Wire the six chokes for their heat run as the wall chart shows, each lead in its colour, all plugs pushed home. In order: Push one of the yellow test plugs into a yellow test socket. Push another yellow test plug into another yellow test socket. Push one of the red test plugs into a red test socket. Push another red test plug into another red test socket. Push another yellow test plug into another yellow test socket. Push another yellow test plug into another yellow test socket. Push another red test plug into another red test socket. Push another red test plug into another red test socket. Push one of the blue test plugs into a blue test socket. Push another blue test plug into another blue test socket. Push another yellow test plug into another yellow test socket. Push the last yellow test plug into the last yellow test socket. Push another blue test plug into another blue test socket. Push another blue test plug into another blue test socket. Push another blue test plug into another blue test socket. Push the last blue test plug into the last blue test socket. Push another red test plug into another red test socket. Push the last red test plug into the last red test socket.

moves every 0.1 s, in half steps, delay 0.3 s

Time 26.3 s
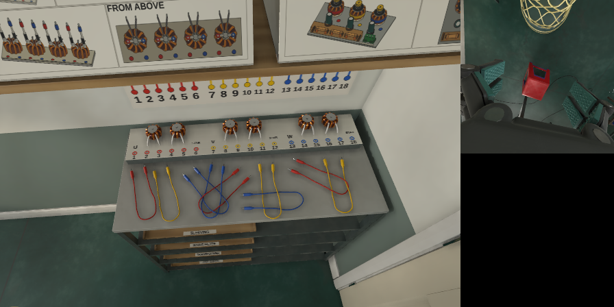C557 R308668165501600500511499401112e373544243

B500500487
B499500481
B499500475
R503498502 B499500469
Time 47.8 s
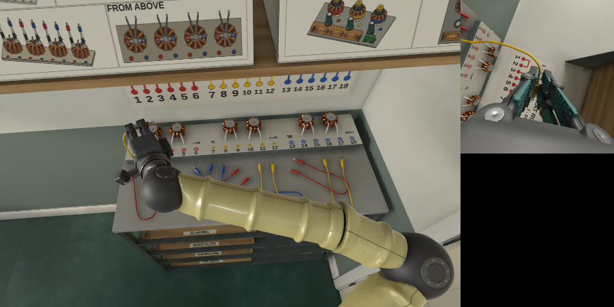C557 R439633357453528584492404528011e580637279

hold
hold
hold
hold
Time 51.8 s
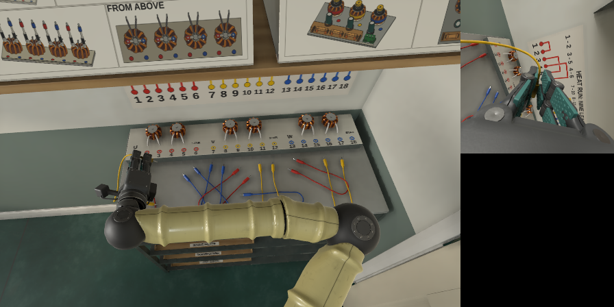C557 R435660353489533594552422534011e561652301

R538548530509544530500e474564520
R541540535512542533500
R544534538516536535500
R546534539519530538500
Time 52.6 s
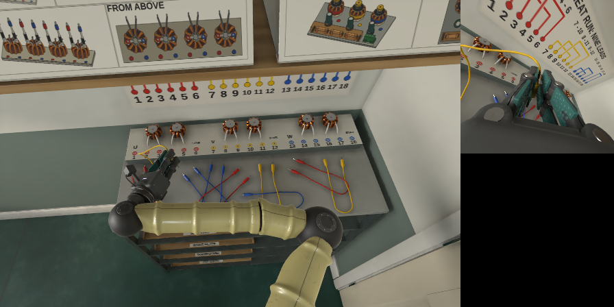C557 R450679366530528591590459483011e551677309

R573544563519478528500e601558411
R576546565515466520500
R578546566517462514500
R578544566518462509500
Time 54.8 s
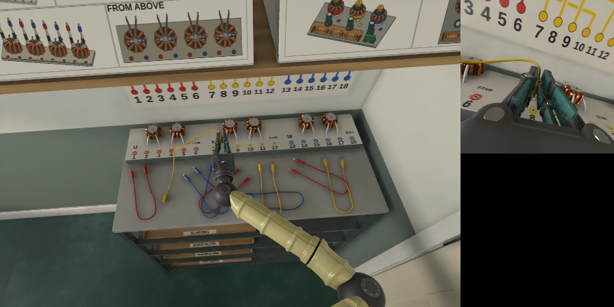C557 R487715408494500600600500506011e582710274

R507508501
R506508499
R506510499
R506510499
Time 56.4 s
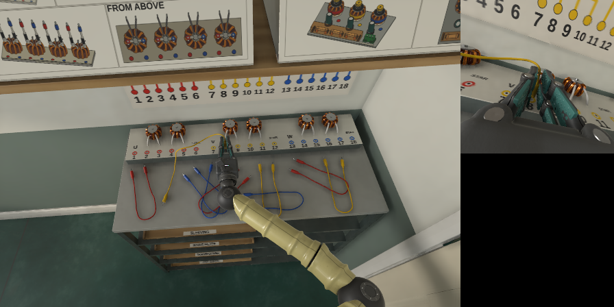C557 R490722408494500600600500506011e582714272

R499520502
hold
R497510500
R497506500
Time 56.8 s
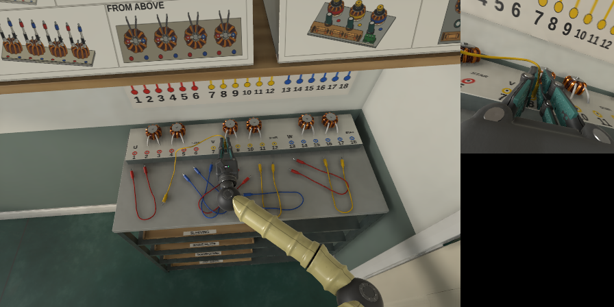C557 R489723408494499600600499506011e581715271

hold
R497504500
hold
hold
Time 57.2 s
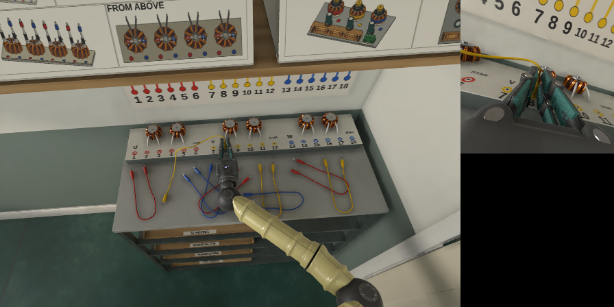C557 R490724408494499600600500506011e581715271

R500500500500500500500
hold
hold
hold
R499500502500500500539
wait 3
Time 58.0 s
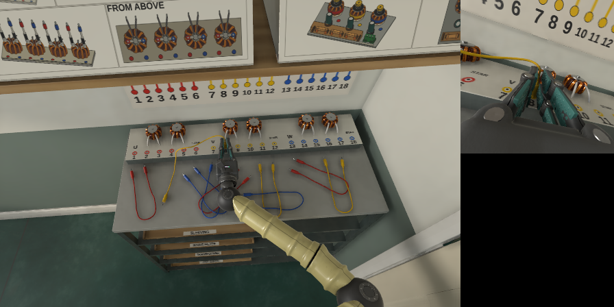C557 R490724408494499600600500506011e582715271

hold
hold
R498498493
R497496478
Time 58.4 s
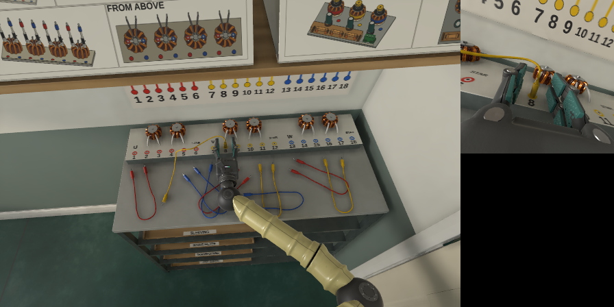C557 R490724409494499600600500506050e581715271

R491494457494498501500
R473490441486496502500
R455486434475494503500
R447492445462490506500
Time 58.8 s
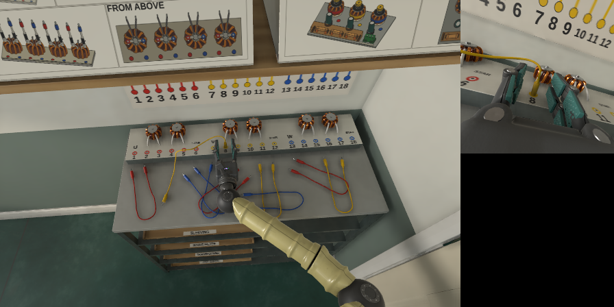C557 R489724405494500600600500506050e582715270

R447496458453488508500e508434522
R447502463447486509500
R446502465446486511500
R446500465447488512500
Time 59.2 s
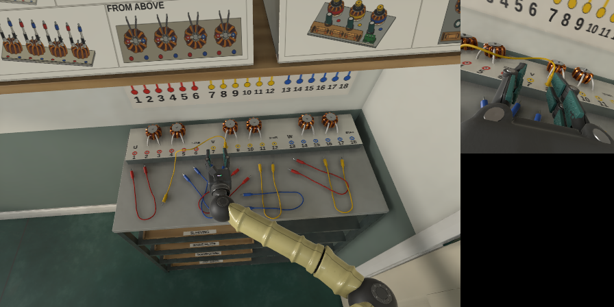C557 R480722393488520597599505512050e586707270

R445500467446492511500
R445500467445498508500
R444500468443504504500e459448559
R444502468444508499500
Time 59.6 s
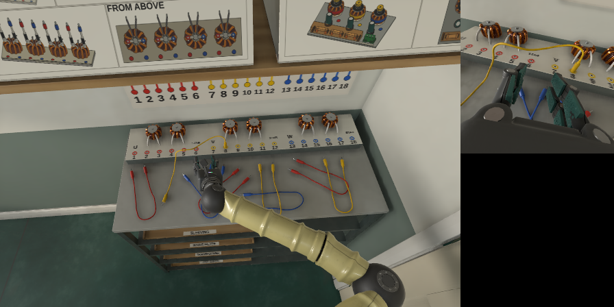C557 R469722385477553582597519515050e586692276

R445500469445512495500
R446502468446514491500
R445502469447514486500
R447502471448514482500
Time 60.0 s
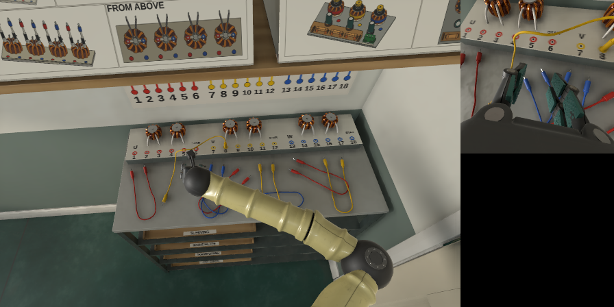C557 R459723379477577560597525505050e577681288

R442502470449514480500e404478570
R433504465452512483500
R429510464460510486500
R440518470476506491500
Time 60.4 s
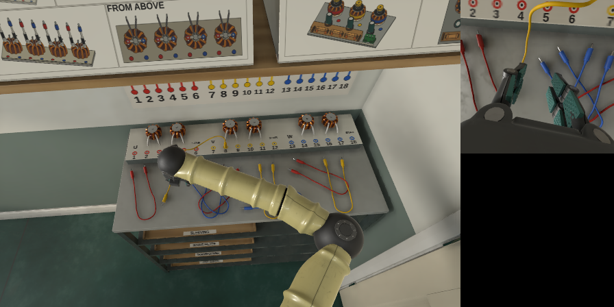C557 R447723372491597524598512485050e561672303

R458522479490502497500
R482520491
R495514496
hold
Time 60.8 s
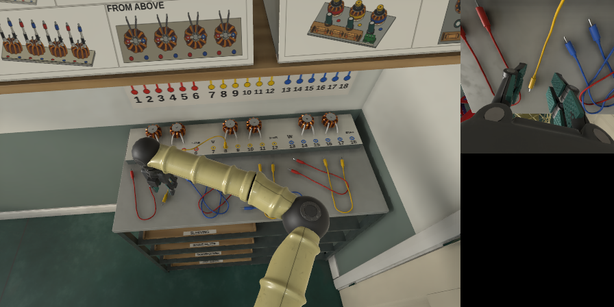C557 R433727365500600501598500478050e542671313

hold
hold
hold
R502520501500502500480
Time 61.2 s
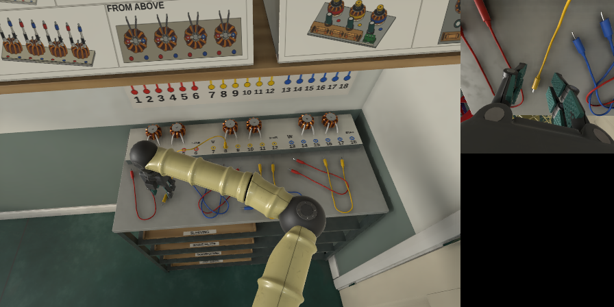C557 R432729364500600500598500478050e540673314

R504538501500506500500
R504540501e501526498
R502528501e501522498
R500516500
hold
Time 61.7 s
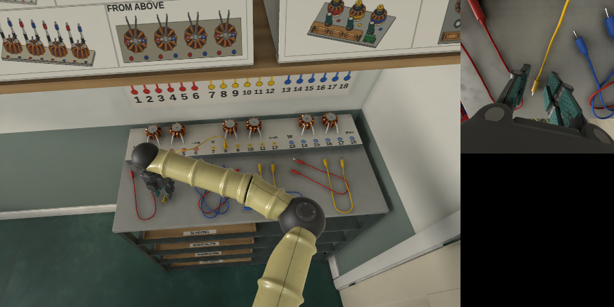C557 R432733364500600500597500476029e541675314

hold
R500504500498500499478
hold
hold
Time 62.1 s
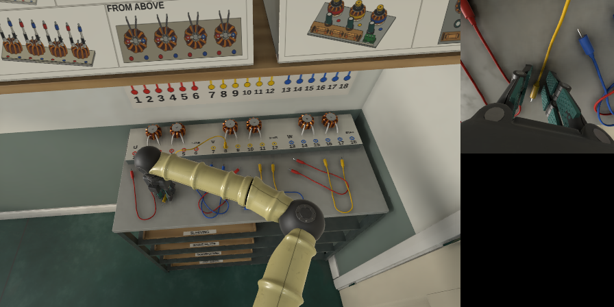C557 R433737364500600500597500475030e541677314

R501502498
R501498498
R501482498500500500496
R502458501
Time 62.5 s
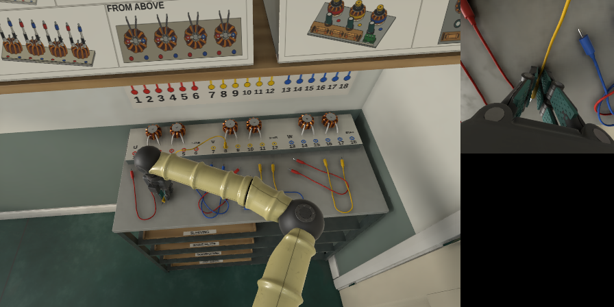C557 R432737364500600500597500475011e541677314

R509424505506500499500
R521400509514500498500e520446491
R542400518528500497500
R560416527539502493500
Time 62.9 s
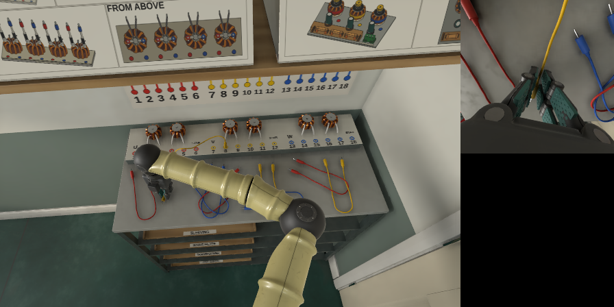C557 R433734364500600500597500475011e541675314

R571430533546504490500
R574436533548504487500e557458461
R572440531550504486500
R574440533550504486500
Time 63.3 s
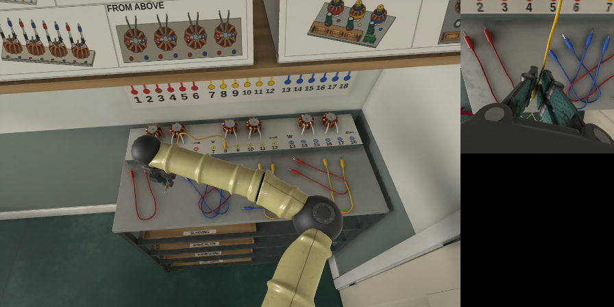C557 R439715367502599515597502475011e549662310

R574438533550502488500
R575438534549500490500
R576440537550496491500
R575442544551494494500
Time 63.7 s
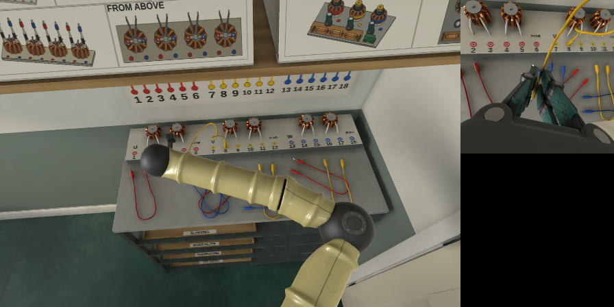C557 R455701375511587549596503473011e561653301

R573446550549490496500e564522441
R572450554549486496500
R568460562548482497500
R564468571550482498500
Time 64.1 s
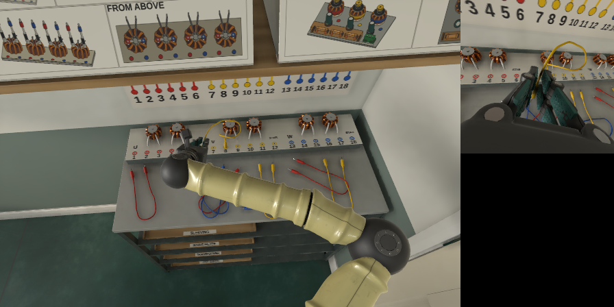C557 R473686384515559580597507477011e574650290

R560476578549480496500
R557486586546480493500
R557500596536482490500
R556514600524486489500
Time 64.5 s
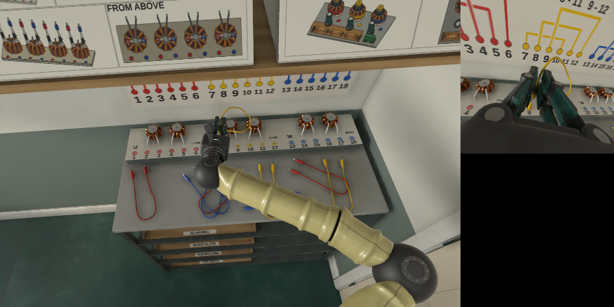C557 R488676397506527596599511490011e586658278

R562532580511492489500
R569552545505496491500
R580568499
R582584468
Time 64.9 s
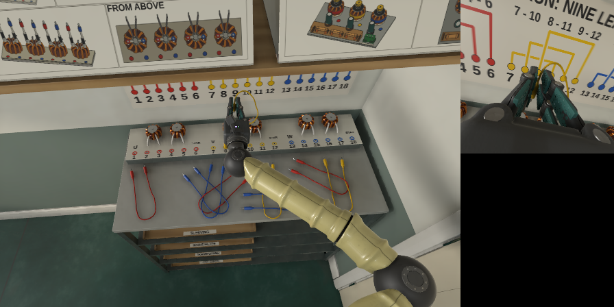C557 R499675414496503600600505504011e588668276

R570596453
R554602454
R532602466
R515594478e504564475
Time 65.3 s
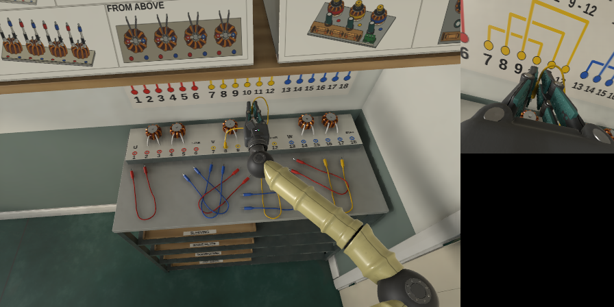C557 R517689419493500600600500507011e594676268

R503570487e499546489
R501544493e498524496
R500518497e498510499
hold
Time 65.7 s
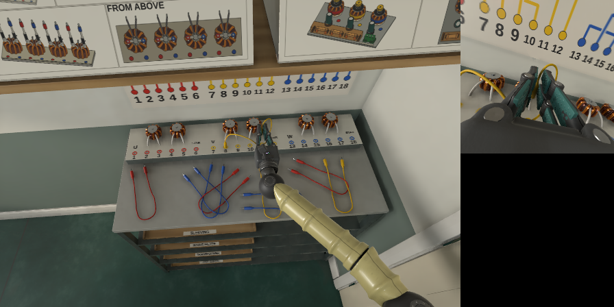C557 R525708412493500600600500507011e598689259

hold
hold
hold
hold
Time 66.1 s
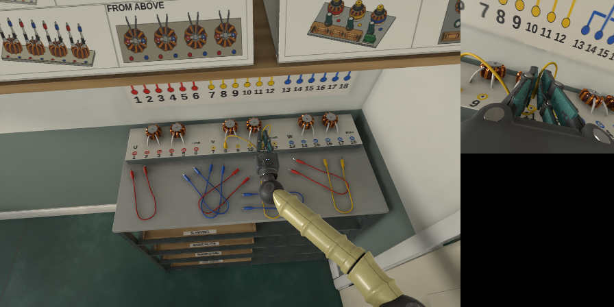C557 R525716411493500600600500507011e598693258

hold
R500504500
R504508501
R506508499
R506508499
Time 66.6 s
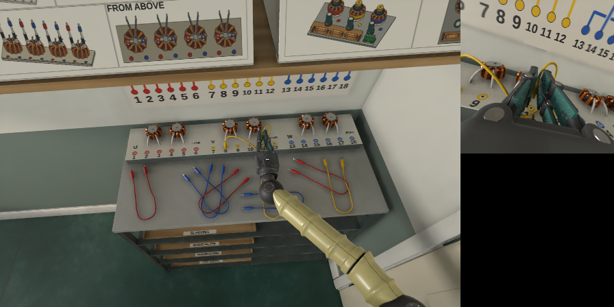C557 R525716411493500600600500507011e597692258

R503510500
R499512502
R497510500
R498510499
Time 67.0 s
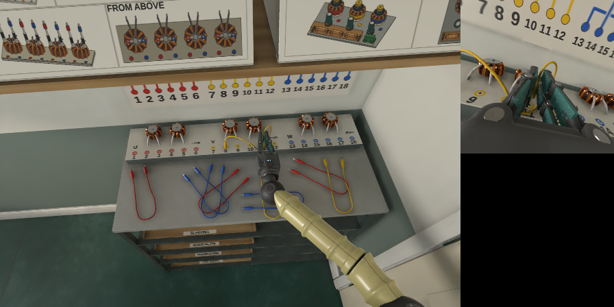C557 R527718411493500600600500507011e598693258

R500510500
R500510500
R499512502
R499514502
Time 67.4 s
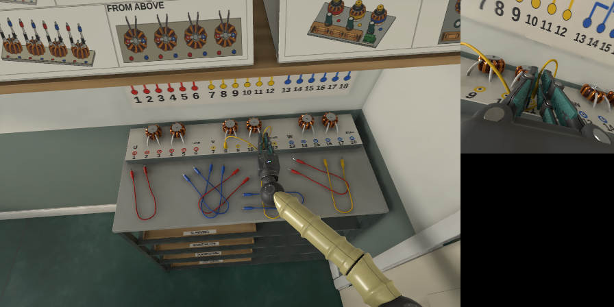C557 R527721411493500600600500507011e597695258

R499516502
R499516502
R499520502
R499522502
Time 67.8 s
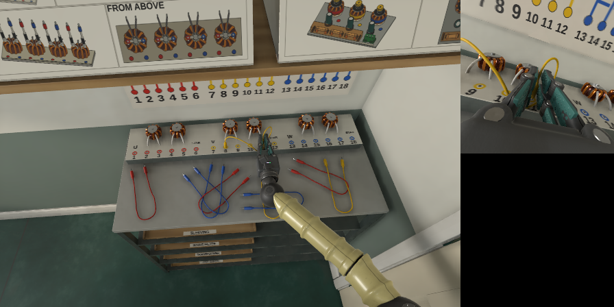C557 R527722411493499600600500507011e597696258

R499518502
hold
R499510502
R499506502
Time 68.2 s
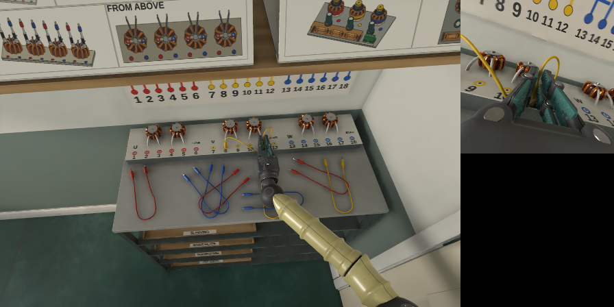C557 R527724411493498600600500507011e597697258

hold
hold
R499500502500500500500
hold
hold
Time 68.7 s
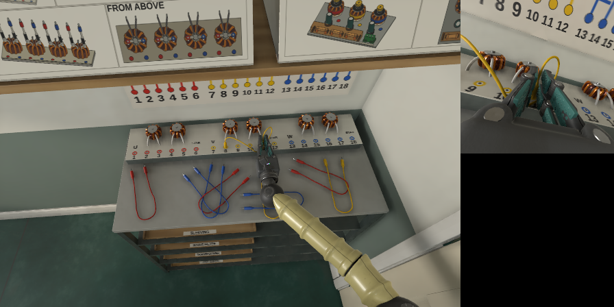C557 R527724411493499600600500507011e597697258

hold
hold
hold
hold
R498500499
R498500499500500500539
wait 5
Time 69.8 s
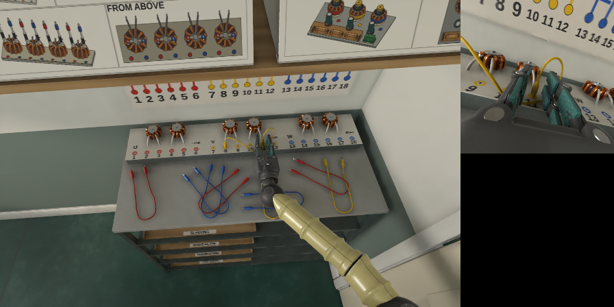C557 R527724411493499600600500507044e597697258

R500498497
R501496483498500499500
R501492460
R503482426
R505472400
R504464388
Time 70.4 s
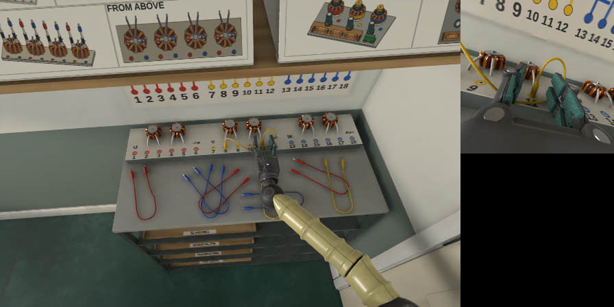C557 R527724409493500600600500507050e598696257

R493466393
R465476422496498492500
R437488450492498481500
R419494477488498467500e490480538
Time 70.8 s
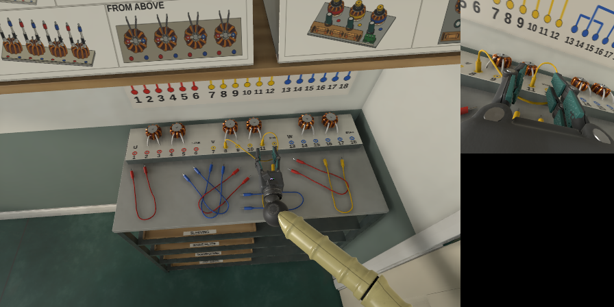C557 R528718390494500600600499506050e605691242

R415500489483496456500
R424502493481494450500
R436502498480492448500
R442502500478490450500
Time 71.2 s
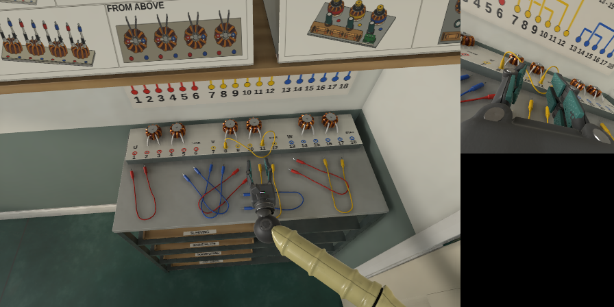C557 R517715377493506600599487508050e607686240

R444502499478488450500
R444502499478486450500
R444502499480484451500
R444502499479484453500e463432560
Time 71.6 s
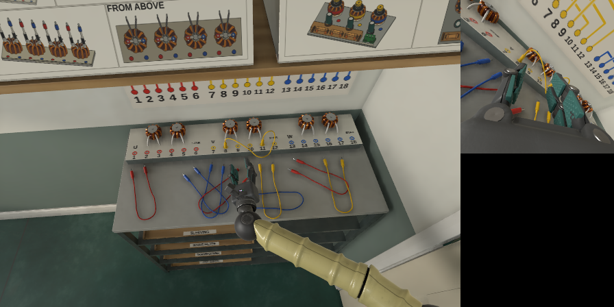C557 R503715376493522597587453517050e602676253

R445502502478482454500
R445502502478478454500
R445502502478476454500
R444504499479476455500
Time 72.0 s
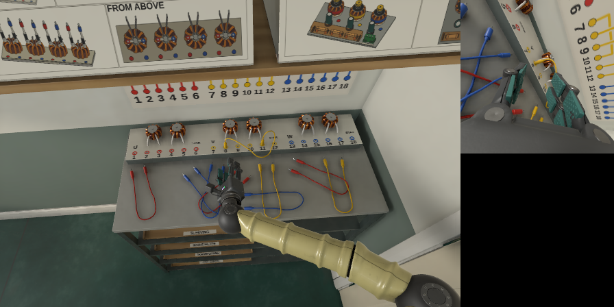C557 R491716376493538592562429534050e595661266

R446504501478474457500
R446504501478472457500
R445502502478470460500e424418545
R445502502477468461500e423424539
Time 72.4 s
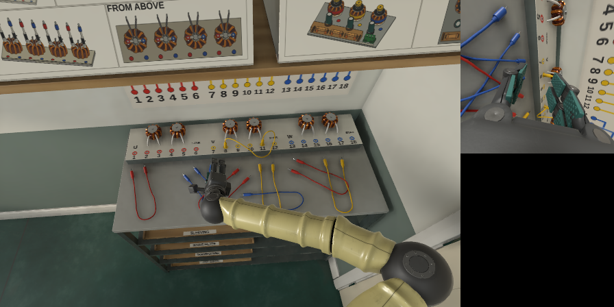C557 R479717376494554584528420553050e583644279

R448502502479466463500
R448502502479466463500
R445502502479464465500
R442502503478462467500
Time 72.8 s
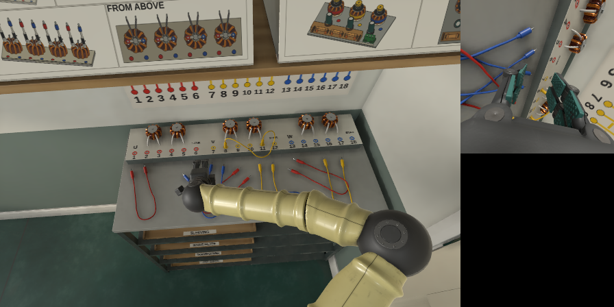C557 R467718377495568574489426567050e567626288

R446504503476462469500
R446502503477460471500
R445502502478458473500e433478524
R445504502479456475500
